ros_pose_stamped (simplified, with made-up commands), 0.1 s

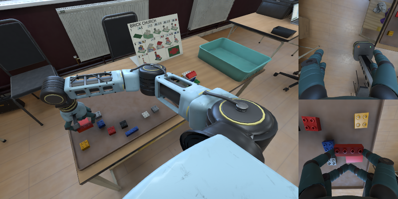R 514 -30 67, 9 -2 -100, 22 97 0, 57, tips 19 -35 130, 19 37 131, -19 5 123, -19 -5 122. L 397 340 314, 0 0 -100, 0 -100 0, 112, tips 19 66 131, 19 -66 131, -19 -66 131, -19 66 131. Head -44 50. Camera 109 -51 555, 46 -45 -77, -70 -72 0
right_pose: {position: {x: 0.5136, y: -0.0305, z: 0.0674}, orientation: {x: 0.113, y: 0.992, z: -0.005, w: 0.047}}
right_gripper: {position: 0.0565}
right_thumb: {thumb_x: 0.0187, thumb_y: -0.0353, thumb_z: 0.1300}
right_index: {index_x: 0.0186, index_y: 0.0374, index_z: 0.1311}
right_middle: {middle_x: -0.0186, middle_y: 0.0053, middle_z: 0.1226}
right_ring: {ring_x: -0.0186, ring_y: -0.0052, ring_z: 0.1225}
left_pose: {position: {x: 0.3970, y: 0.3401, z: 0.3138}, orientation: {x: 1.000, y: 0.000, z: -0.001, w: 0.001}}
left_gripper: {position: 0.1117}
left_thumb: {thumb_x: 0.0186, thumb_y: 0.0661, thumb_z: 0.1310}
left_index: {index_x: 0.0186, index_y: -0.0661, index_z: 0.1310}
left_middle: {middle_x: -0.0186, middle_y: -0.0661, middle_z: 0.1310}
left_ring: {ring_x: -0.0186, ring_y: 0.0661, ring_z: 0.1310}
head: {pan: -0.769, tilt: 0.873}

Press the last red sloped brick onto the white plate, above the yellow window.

right_pose: {position: {x: 0.5044, y: -0.0851, z: 0.0768}, orientation: {x: 0.113, y: 0.993, z: -0.005, w: 0.045}}
right_gripper: {position: 0.0414}
right_thumb: {thumb_x: 0.0187, thumb_y: 0.0036, thumb_z: 0.1161}
right_index: {index_x: 0.0186, index_y: -0.0185, index_z: 0.1031}
right_middle: {middle_x: -0.0186, middle_y: -0.0137, middle_z: 0.1115}
right_ring: {ring_x: -0.0186, ring_y: 0.0134, ring_z: 0.1114}
left_pose: {position: {x: 0.3969, y: 0.3394, z: 0.3141}, orientation: {x: 1.000, y: 0.000, z: -0.001, w: 0.001}}
